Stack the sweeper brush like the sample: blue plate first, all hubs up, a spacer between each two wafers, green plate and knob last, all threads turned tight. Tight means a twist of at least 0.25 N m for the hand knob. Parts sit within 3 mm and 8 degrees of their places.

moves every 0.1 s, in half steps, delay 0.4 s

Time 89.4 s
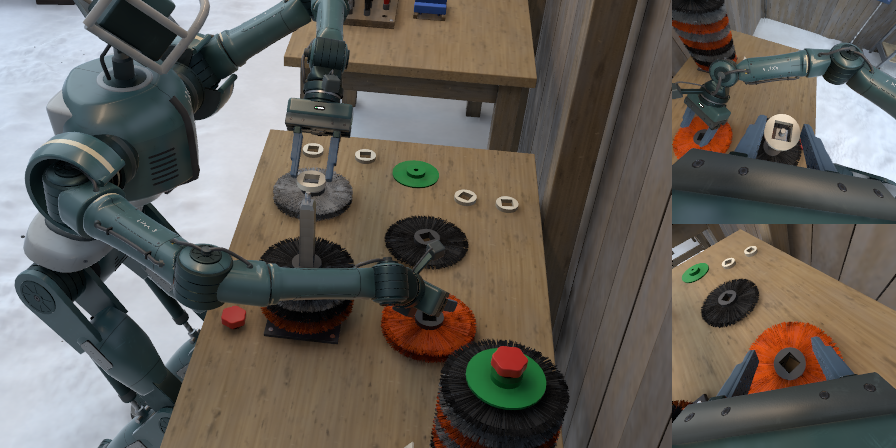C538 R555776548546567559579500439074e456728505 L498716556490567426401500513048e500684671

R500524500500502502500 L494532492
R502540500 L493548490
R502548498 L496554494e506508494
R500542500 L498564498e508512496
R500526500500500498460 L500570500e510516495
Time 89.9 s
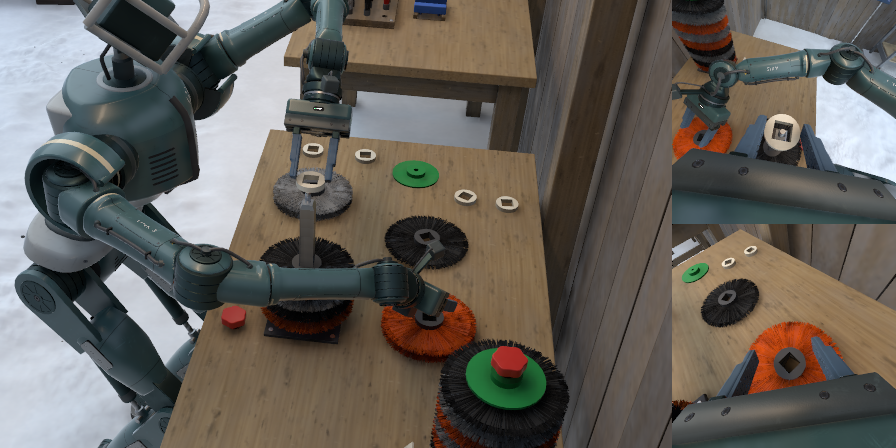C538 R555777548546567559579500439074e456728505 L498717556491567426401500512048e500684671

R500512502500500498460 L500588500e514522491
R500508500500500500460 L498602498e513524485
R500502500500500500460 L498606500e513524479
R500500500500500500460 L498596500e511520477
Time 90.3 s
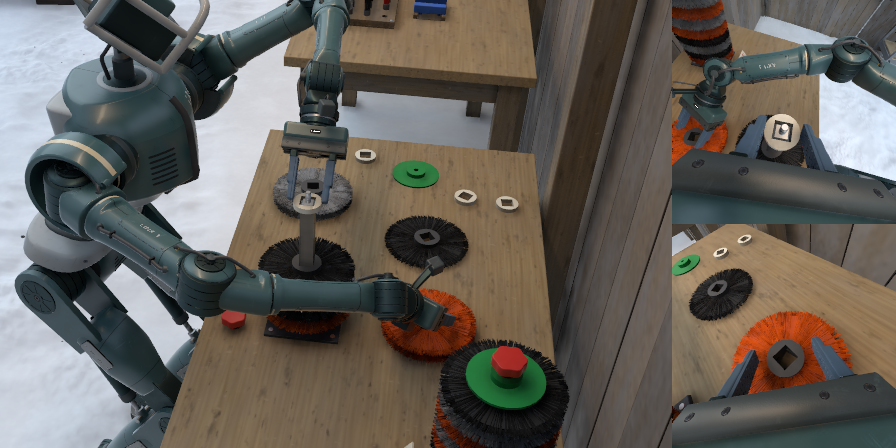C538 R555786548546567558578501438074e457733507 L497729555491567426401500513048e501686670

R500498498500500500490 L498570500e509516479
R500498500500500500490 L498546500e505510486
R500498500500500500490 L498520500e502504492
Le502504500
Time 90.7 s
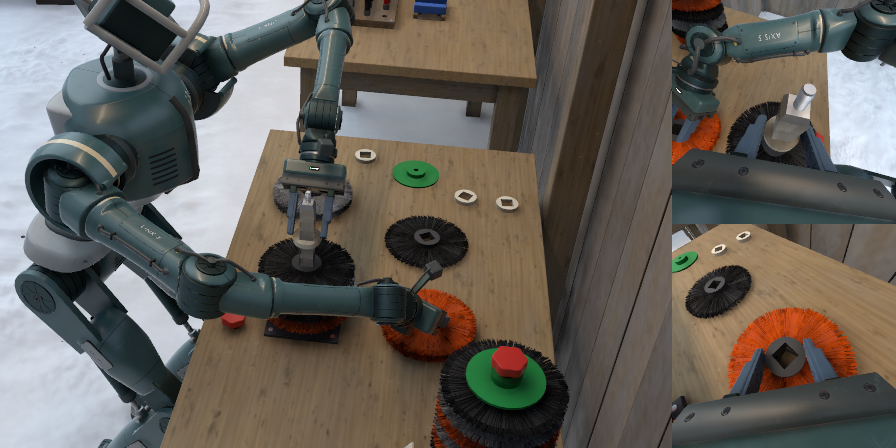C538 R555788548546567558578500438053e457734507 L497751555491567426401500513048e505692666

R500500500
hold
hold
hold
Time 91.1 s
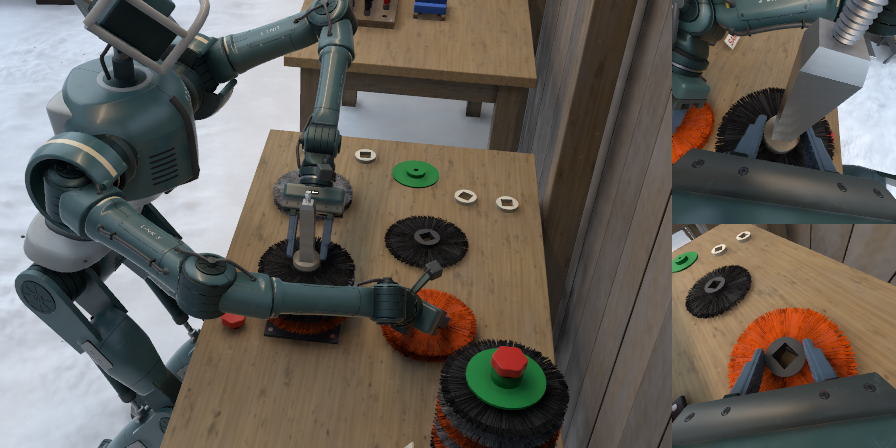C538 R555788548546567558578500438052e457734507 L497759554491567426401501513048e505693664

R500482500 L498502500502500502526
R498462500
R498430498e493452486
R494408498 L500496502
R492392498500502500500 L503494516
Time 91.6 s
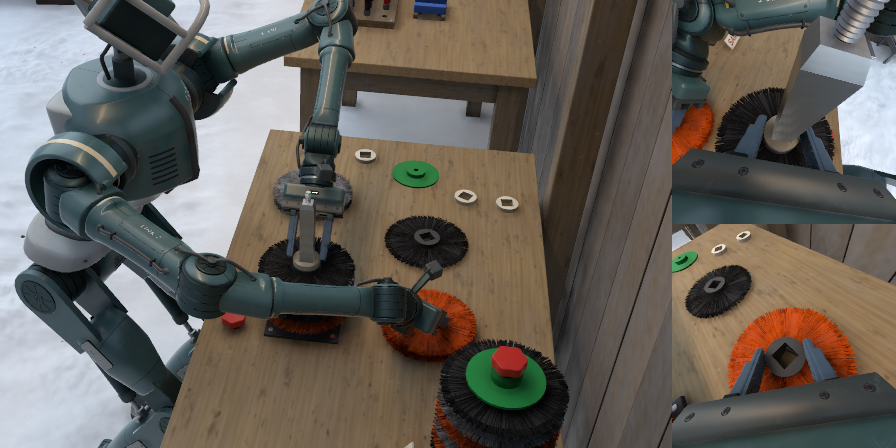C538 R555788548546567558578500438052e457734507 L497759554491567426401500513048e506694664

R486388501 L506488534
R482388501 L512482561e492500569
R478388501 L519476587e486508599
R472390502 L526476601e481526617
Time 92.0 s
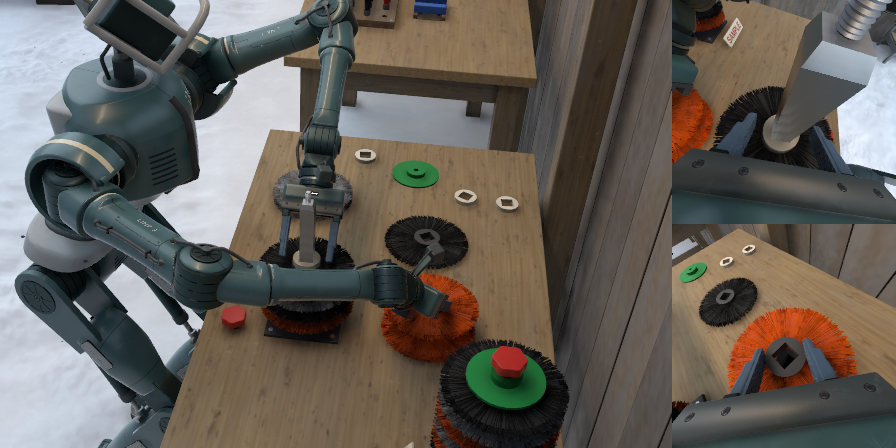C538 R554775548546567558578500438052e456726505 L497759555490567427401499513074e506694664

R466392504500502500500 L532478604500498498500e475540618
R458398502 L538484602e467540612
R450400503 L544490602500496500500
R438408504500500502500 L552498597500494500500
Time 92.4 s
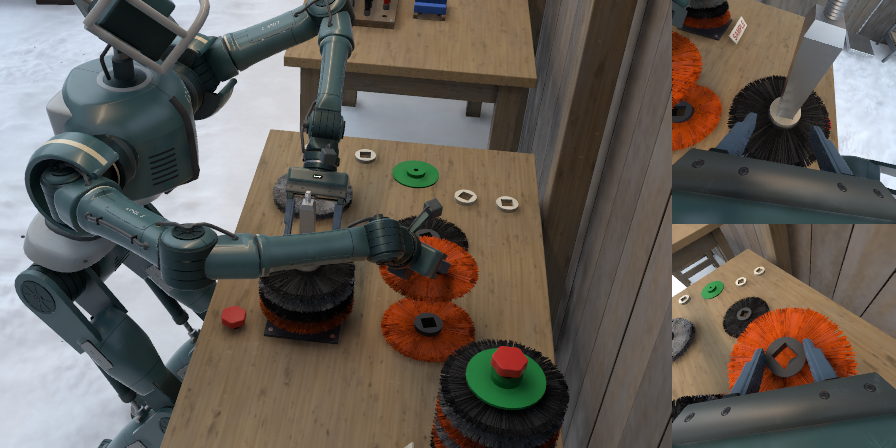C538 R551752548547567558578500437052e452713501 L499756566490567427401500513074e504695678

R428416506 L560502593500492500500
R414430509500502500500e432456472 L569510588500492500500
R406446510 L575516584502490500500
R398466510 L579522575502486500500
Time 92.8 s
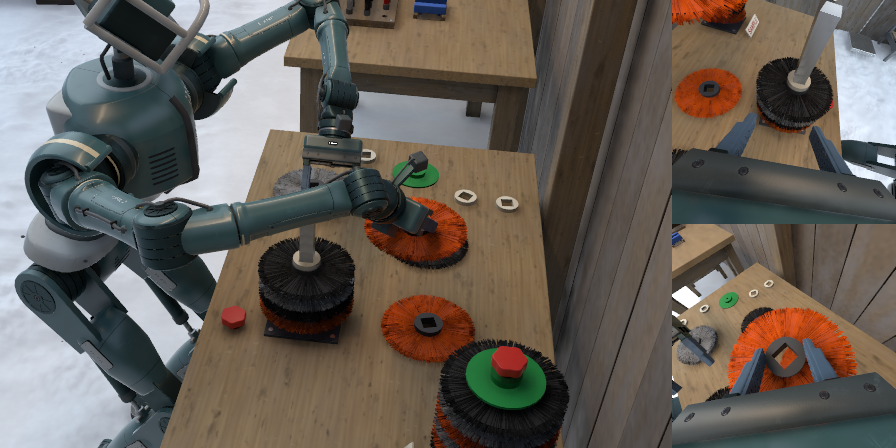C538 R542730549548567557577500436052e444701498 L506752588492567426401500511074e497703701

R393482512500500502500 L584528569500484500500
R393502514 L588534563500482500500
R401514514 L590536561500480500500e496508504
R424518510500500500500 L592538557500478500500
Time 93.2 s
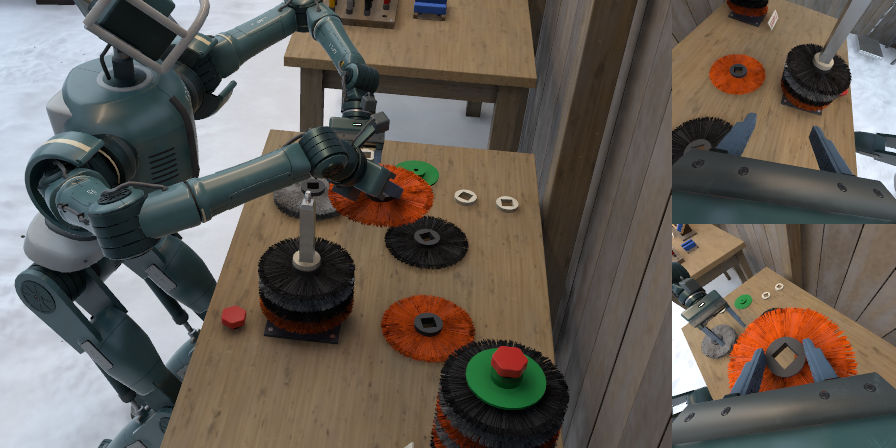C538 R525714551549567557576500435052e431693492 L520754607496567426400500505074e489712715

R450514507e461506488 L595540554500474500500
R478508505 L595544552502472500500
R494504502500500502500 L595544550502470500500
L595542552500466500500
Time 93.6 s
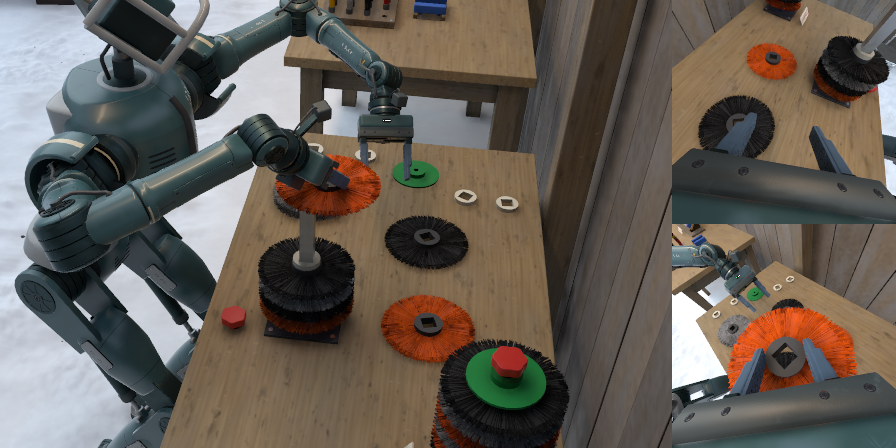C538 R503713554549567556576500435052e414693485 L538761621505567426400499492074e486716718

L593540555500462500500
L583536555500462500500
L577532556502462500500
L569526554500464500500
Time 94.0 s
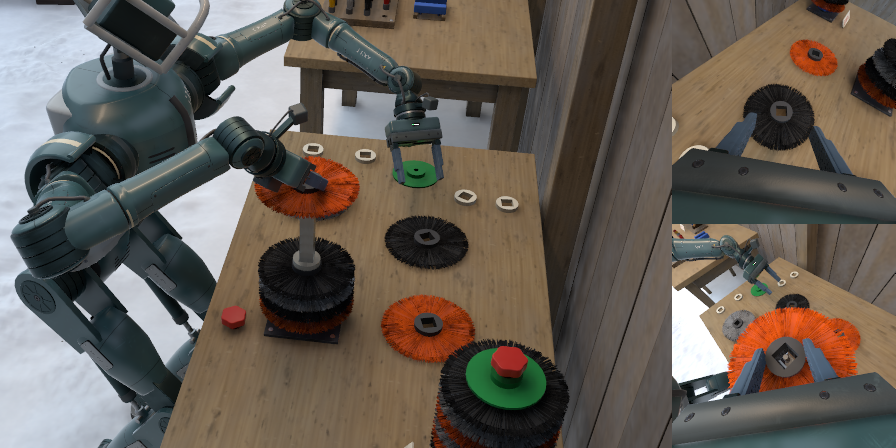C538 R497715555549567556575500434052e409694483 L558769632519567429404499473074e489718716

L561520550500466498500
L542514540500472498500
L526508529502482500500
L513502513500492500500
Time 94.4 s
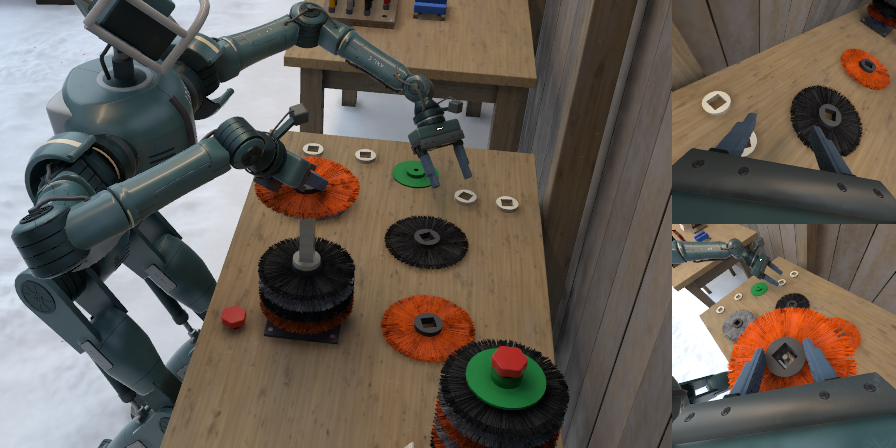C538 R497715555549567556575500434052e409694483 L576777644538567436414499449074e492721714

L504500504500496500500
hold
hold
hold
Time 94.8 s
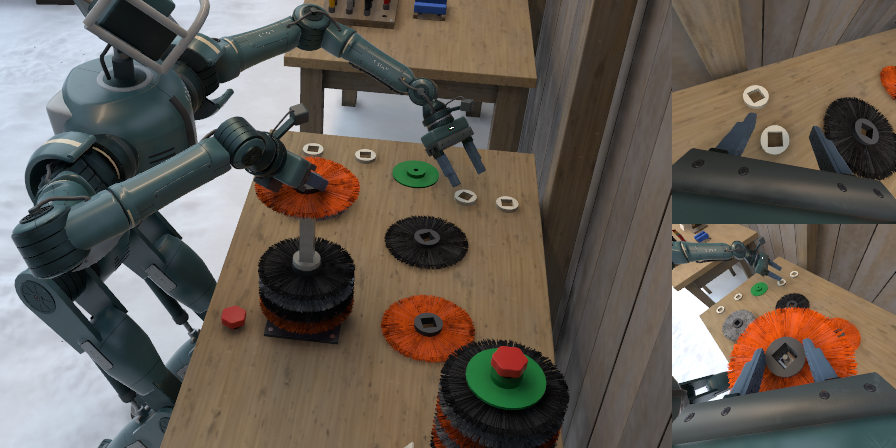C538 R497715555549567556575500434052e409694483 L585780653550567445426500433074e493721712

R500514504 L498512500
R500530508 L498526502
R500544508 L498544502
R502552506 L498550500500498500500
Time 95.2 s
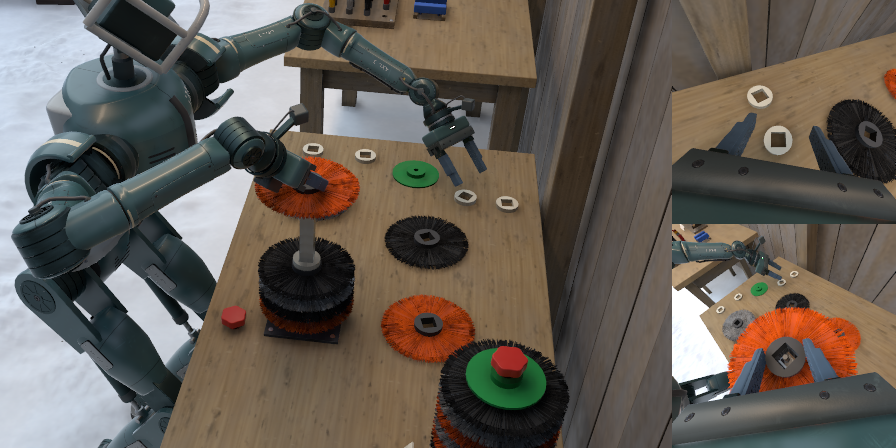C538 R497715555549567556575500434052e409694483 L586780653551567446427500432074e493721712

R500560504 L498542500
R500566500 L500528500500500500460
R500582498e500520492 L500514500500500500460
R500596500 L500506500500500500460
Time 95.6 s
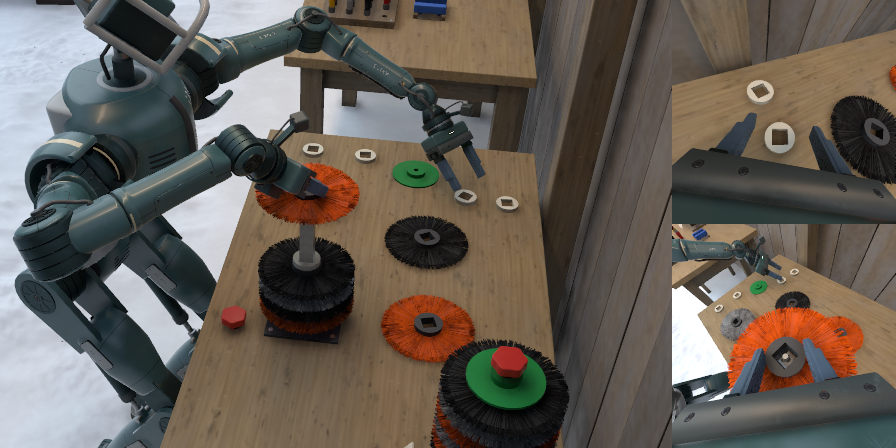C538 R497721556549567556575500434052e410695483 L586785653551567446427500432074e493723712

R498600500 L500502500500500500460
R498590500 L500502500500500500460
R500564498 L500500500500500500490
R500540500 L500500500500500500490
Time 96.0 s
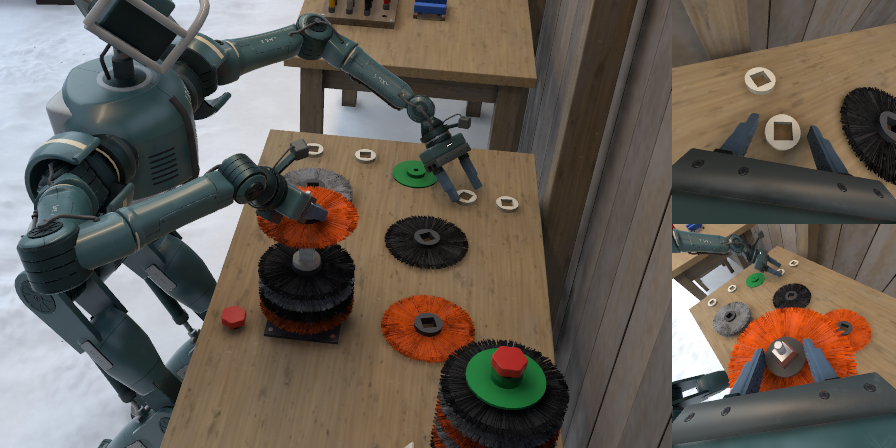C538 R497735556549567556575500434052e410700481 L585792653551567446427500431064e494726711

L500500500500500500490
R498504500
hold
hold
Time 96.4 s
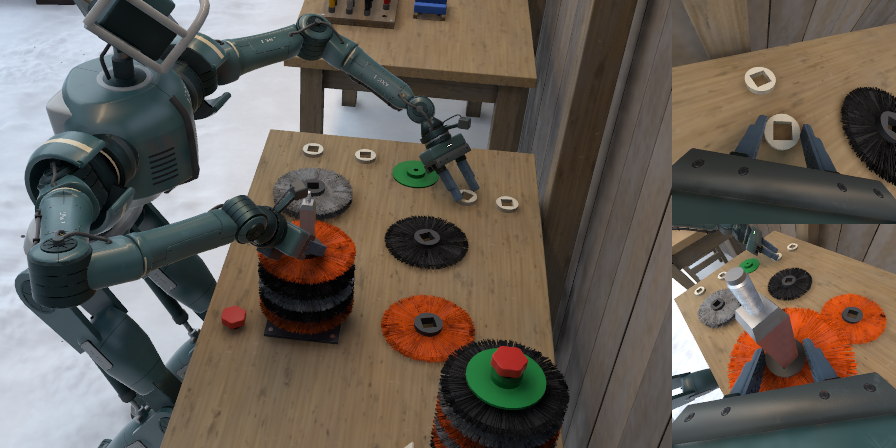C538 R497753556549567556576500434052e412705480 L585792653551567446427500431048e494726711

hold
hold
hold
R500500500500500500522 L496488496500506500500
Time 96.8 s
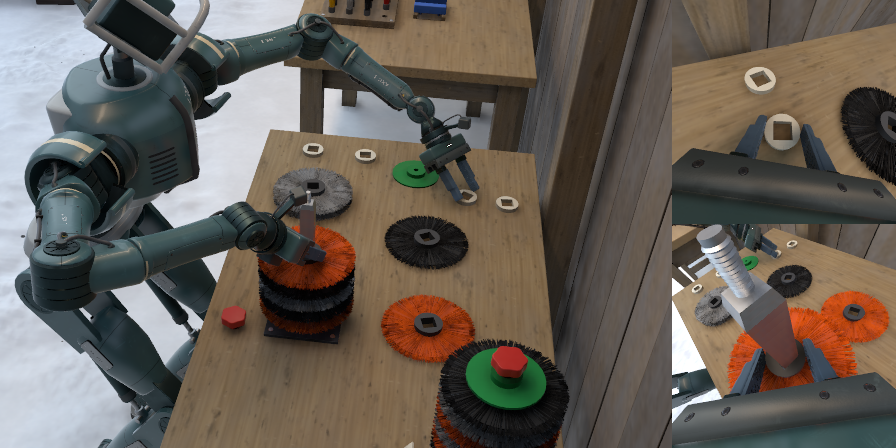C538 R497756556549567556575500434052e412706480 L585792653551567446427500431048e494726711

L487474487500512500500
Re500502500 L472450468500522500500e494476508
R500498498 L457430450500528500500
R491496488 L446422439500530500500
R479490475e463504492 L440424433500528500500
R461480452 L438426430500524500500
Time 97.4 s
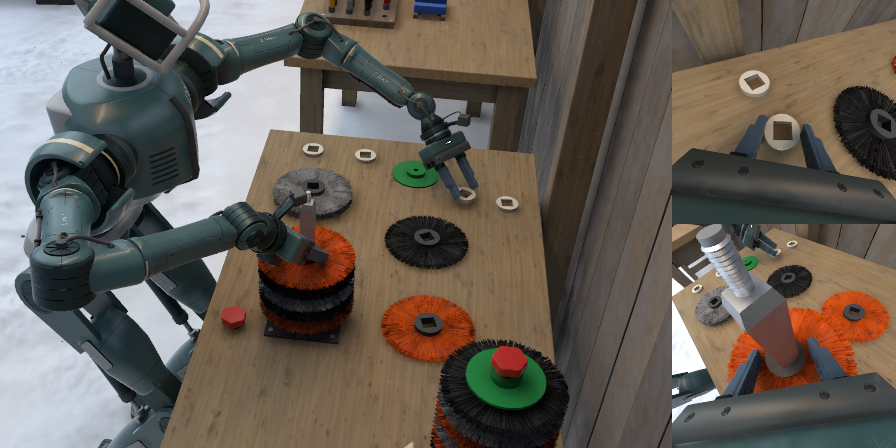C538 R497756557549567556575500434069e412706480 L583789651548567443424500435048e494726712

R448474433 L436428430500522500500
R441472419 L436430428500522500500
R441472413500498500500 L436432428500520500500
R448476407 L436434428500520500500e503464488
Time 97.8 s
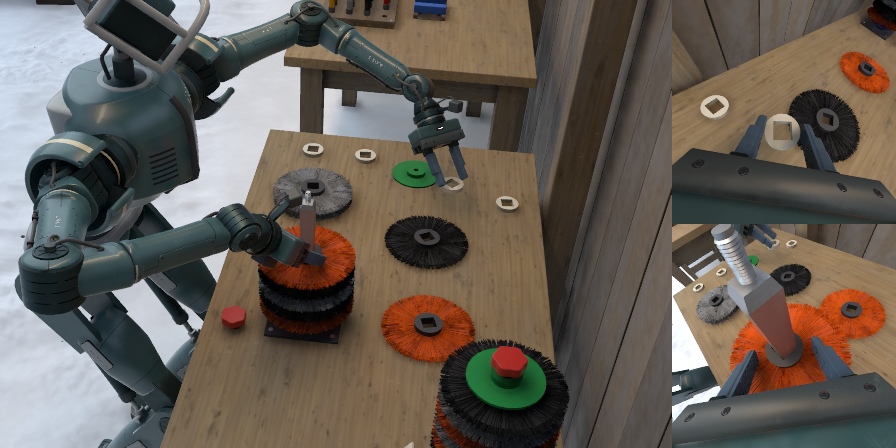C538 R494754553549567556575500434074e409707479 L572773638535567435412500452048e492719714

R460484402 L434436428500520500500
R492500404500498500500 L434436426500520500500
R527520414 L436440426498518502500
R560540436500498502500 L436440426498518502500
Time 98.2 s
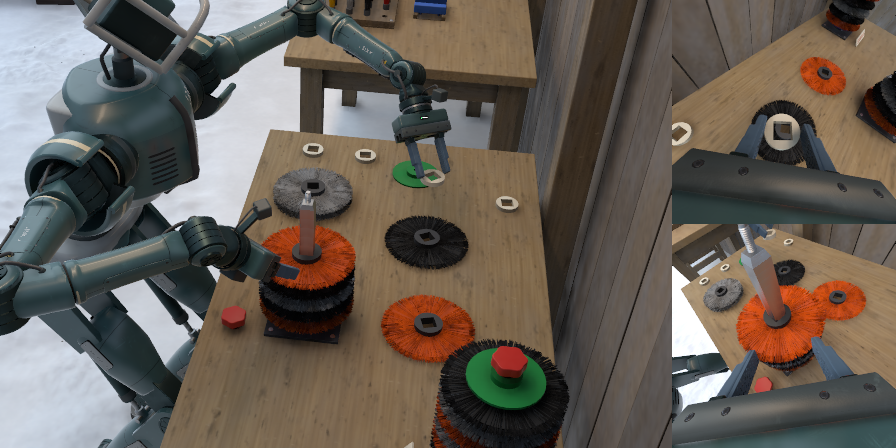C538 R482748536549567556576500435074e388715477 L559758624526567431406500465048e491714713

R579550455e574470492 L433440424500518500500
R584552463498498500500e582470495 L432444426500518500500
R578550461 L429444424500520500500
R554536463 L431446424500520500500
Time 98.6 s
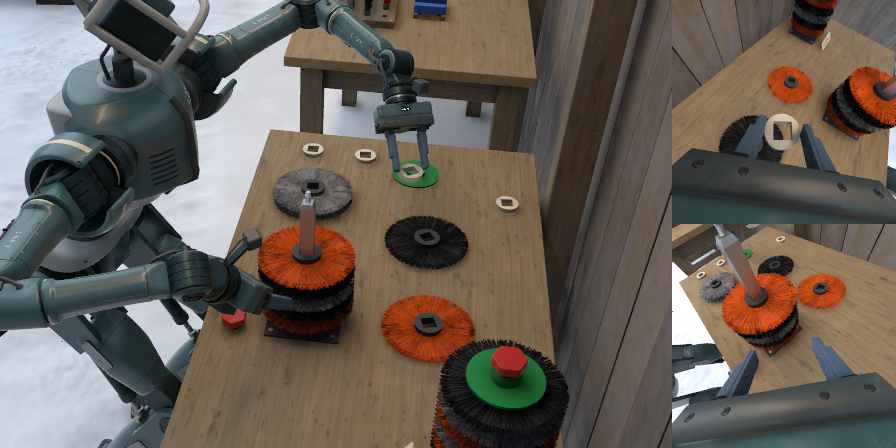C538 R482750517548566557576500435074e380720478 L545745608516567427402500478048e493706709

R530520468 L431444422500520500500
R511508481 L429450424498520500500e513464445
L427452424498520500500e511462441
L425454420498522500500e512468433
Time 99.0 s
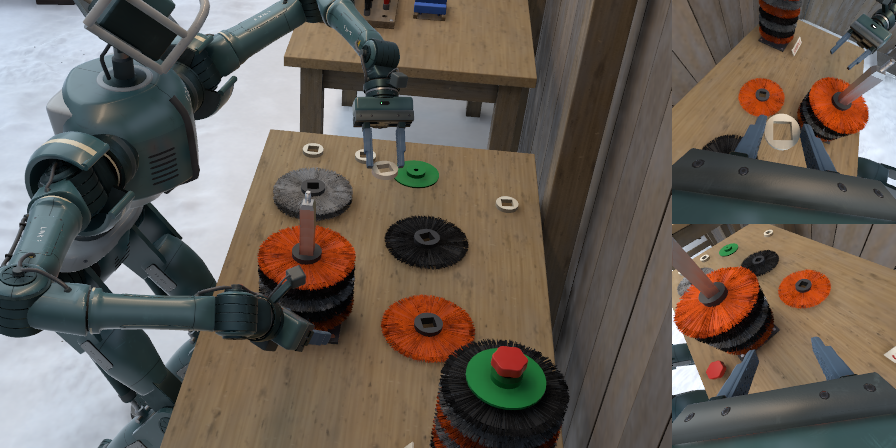C538 R498760509547567558578500437074e396715477 L531733592506567426400500492048e496699702

L427458420500524500500e512474429
L427466422500528500500e514484425
L428474426498528502500e514490425
L445488443498524502500
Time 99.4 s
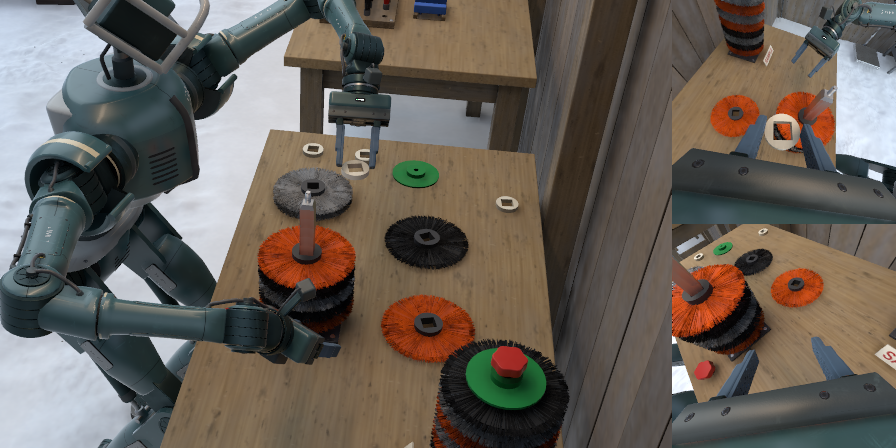C538 R501762506547567557577500437074e401715477 L516722575495567426400500507048e499691690

L466498464498518500500
R500500500 L485500485
L496500496500502500500
hold
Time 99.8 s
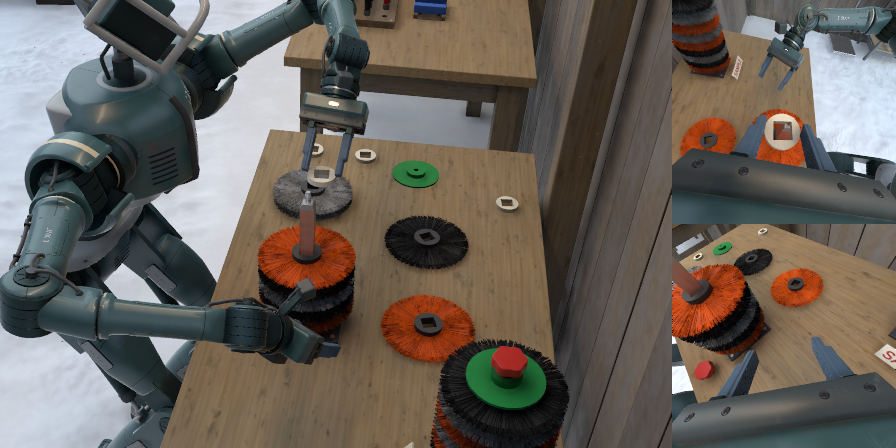C538 R500762506547567557577500436074e400715477 L501716559481567428403499526048e501687674

hold
hold
L498514498
L496528494
L494542494
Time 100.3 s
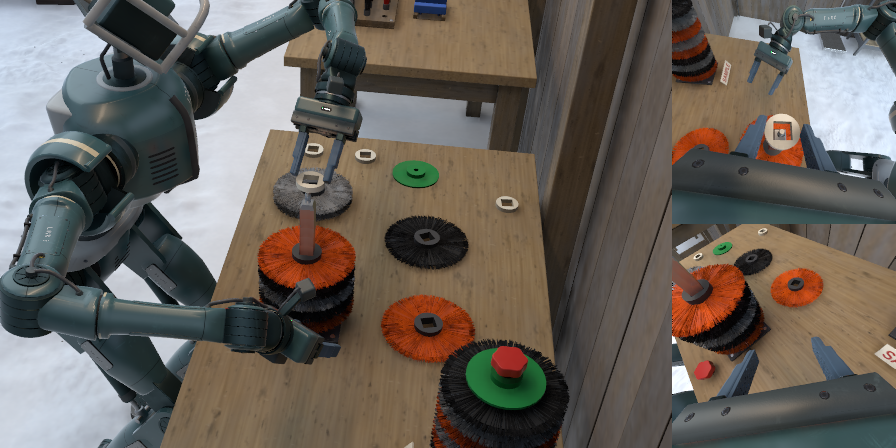C538 R500762506547567557577500436074e400715477 L498716556477567430405500531048e502688669

L496548496
L498554498
L500558500
L500572500
L498586500e510526497
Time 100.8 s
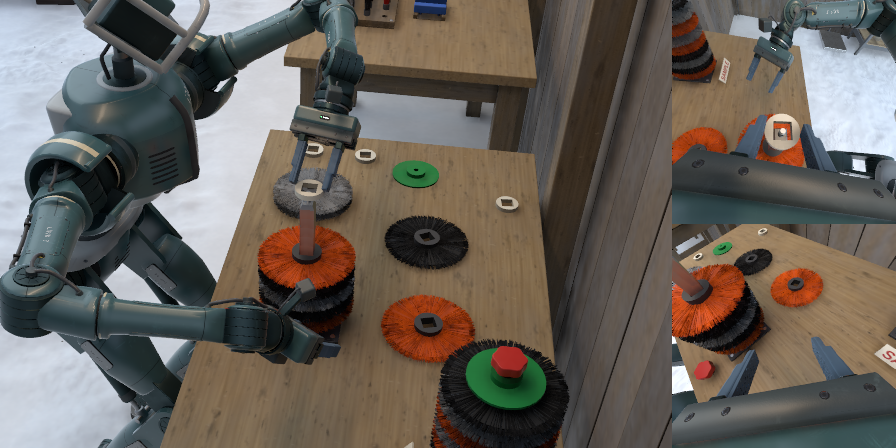C538 R500762506547567557577500436074e400715477 L497721555477567430405500531048e503689669

L498590500
L498580500
L500558500
L500536500
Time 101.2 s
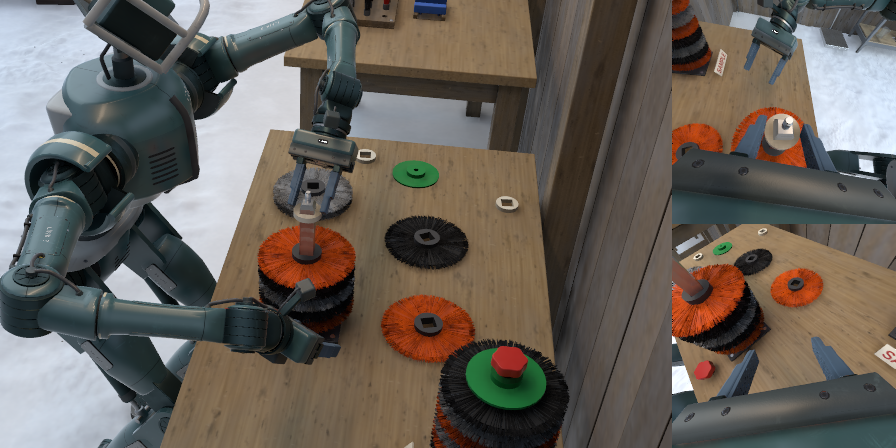C538 R500762506547567557577500436074e400715477 L497734555477567430405500531048e505694669

L500516500
hold
hold
L500502500500500500526
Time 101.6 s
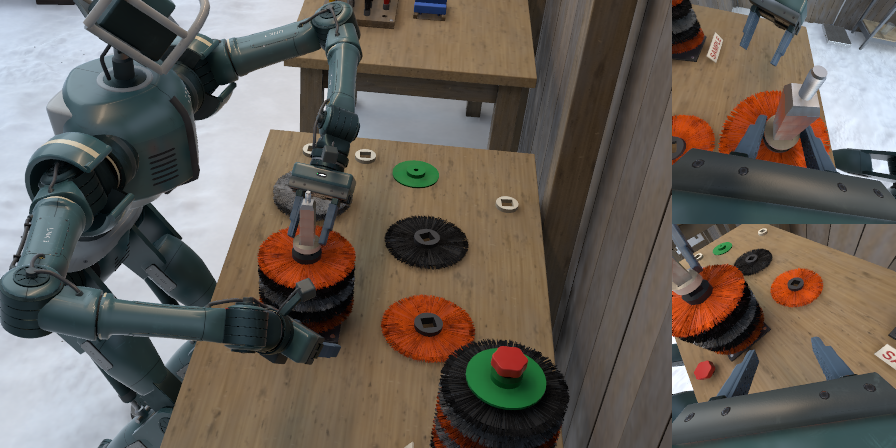C538 R501762506547567557577500436074e400716477 L497750555477567430405500531048e508700667

hold
hold
hold
hold
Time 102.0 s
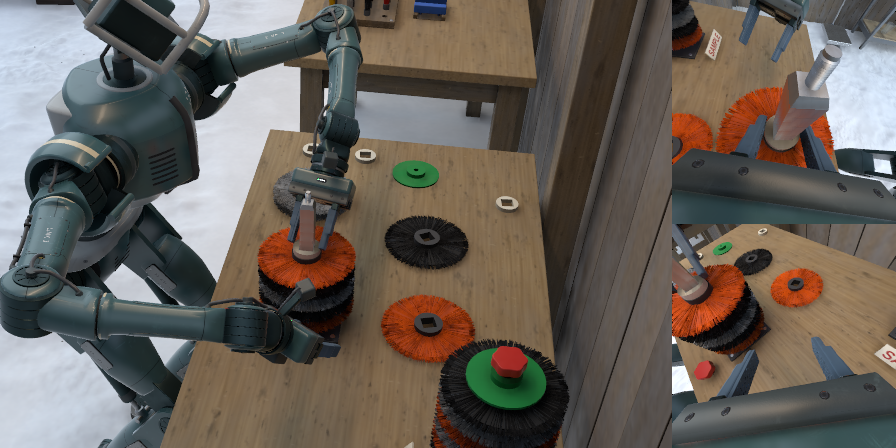C538 R500762506547567557577500436074e400716477 L497752555477567429405500531048e508701667

hold
hold
hold
L502496508
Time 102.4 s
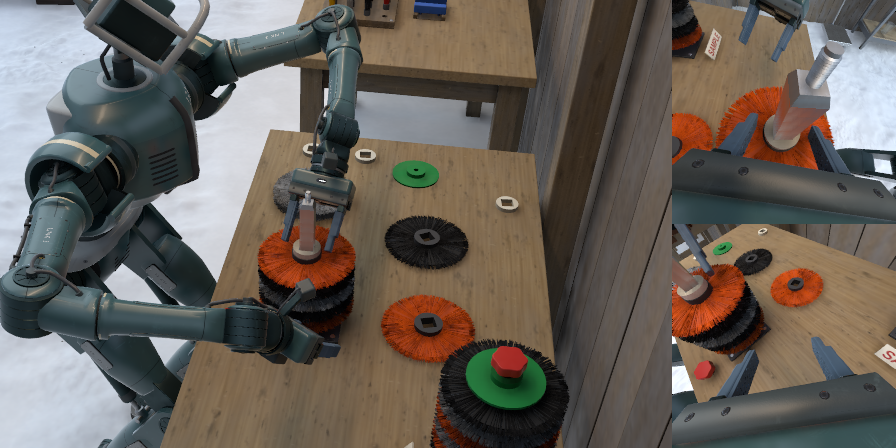C538 R500762506547567557577500436074e400716477 L497752555477567429405500531074e508701667

L505492522
L513486543
L520480569500502500500
L527476589500504500500
L526478599500506500500e477516593
L524482603500508500500e471518594
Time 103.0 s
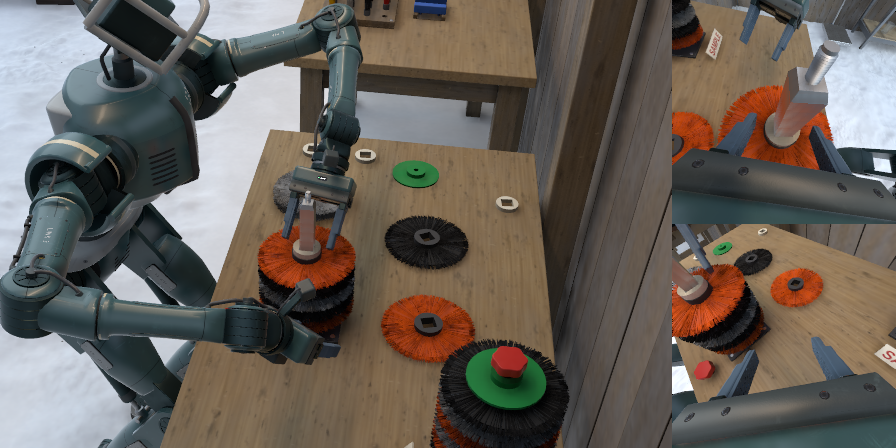C538 R500762506547567557577500436074e400716477 L497752557477567429405500531074e508701669

L522486605500510500500
L518496605500512500500
L512504607502514500500
L506514608502518500500
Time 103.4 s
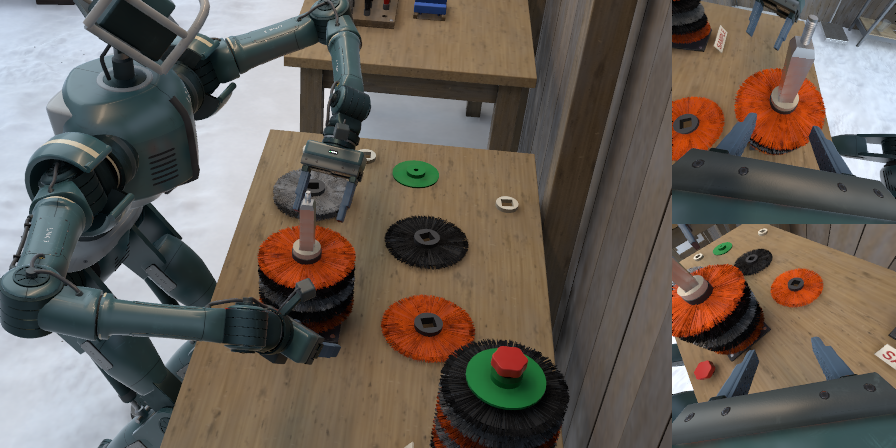C538 R500762506547567557577500436074e400716477 L502747574475567430406500533074e505704687

L498526604500522500500e458528563
L492540603500524500500
L484550595500528500500
L479560589500532500500
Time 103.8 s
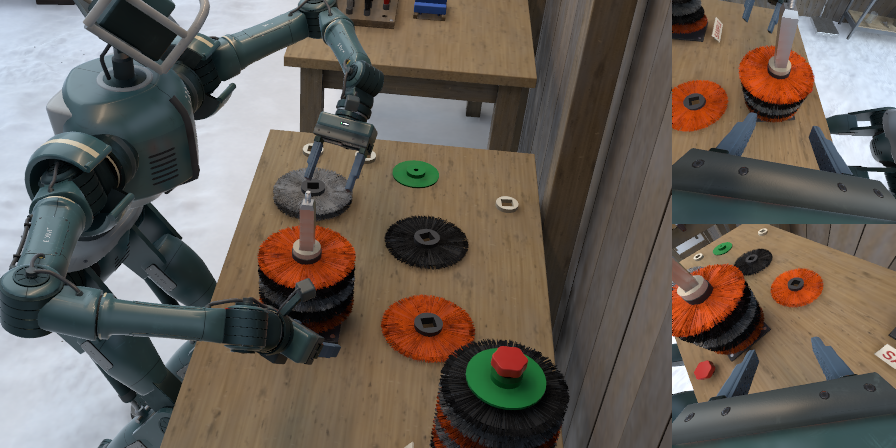C538 R500762506547567557577500436074e400716477 L506746596470567432409500540074e497710704

L475568586502536500500
L475568582502536500500
L475566580500536500500
L481558579500536500500
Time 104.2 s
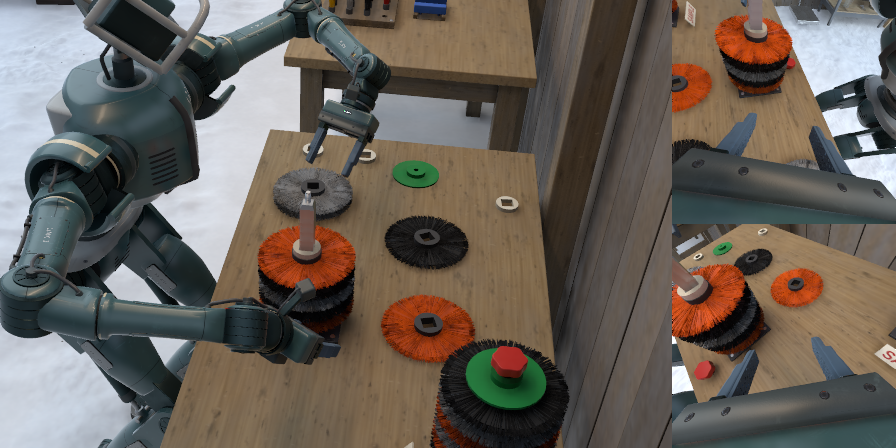C538 R500762506547567557577500436074e400716477 L504753618459567438417500555074e489716716

L485546577500536500500
L490534569502530500500
L495522550502520500500e492498502
L500512530500512498500
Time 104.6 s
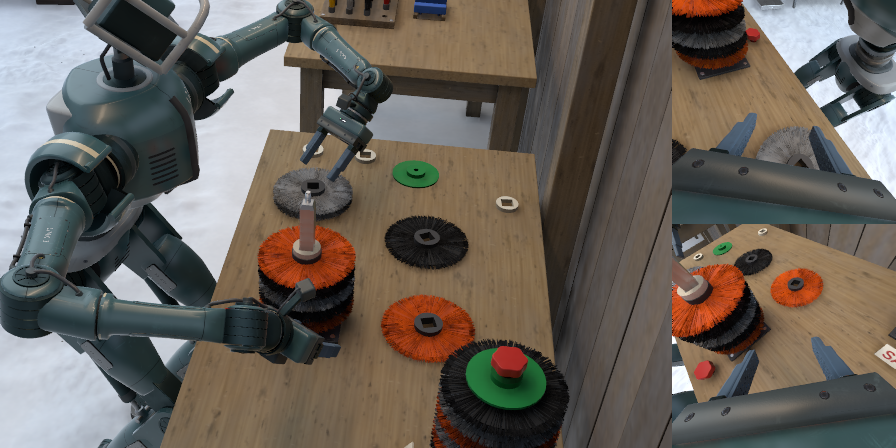C538 R500762506547567557577500436074e400716477 L499767635444567450433500575074e484722721

L501504512500506498500
hold
hold
hold
